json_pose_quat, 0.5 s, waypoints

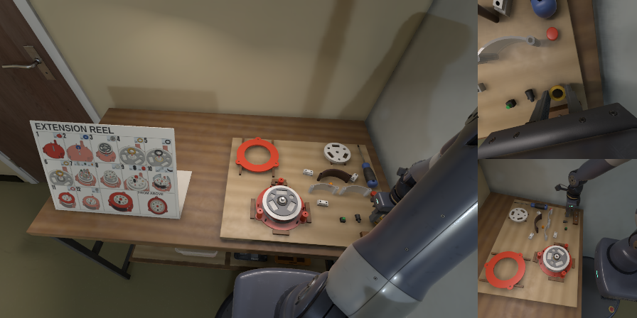R 346 -251 844, 1 0 -100, 1 -100 0, 31. Base. Camera 17 158 1511, 62 5 -78, 7 -100 0
{"arm": {"position": [0.346, -0.251, 0.844], "rotation": [0.001, -1.000, -0.007, -0.004], "gripper": 0.031}, "base": [0.000, 0.000, 0.000]}

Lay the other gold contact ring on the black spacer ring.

{"arm": {"position": [0.352, -0.192, 0.904], "gripper": 0.000}}
